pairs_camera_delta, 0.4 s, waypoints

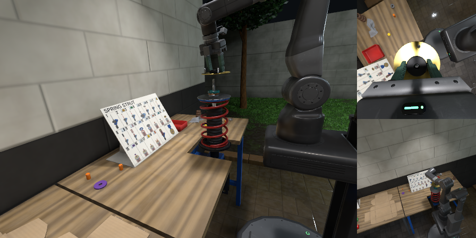R 175 -231 780, 27 85 45, 66 18 -73, 55. Base. Camera 418, -8 -95 -30

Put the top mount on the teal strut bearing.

position x=-12 y=+12 z=-5 rotation rx=-0.6 ry=-1.1 rz=-0.2 grip=-10 | base forward=+0 left=+0 turn_left=+0.0
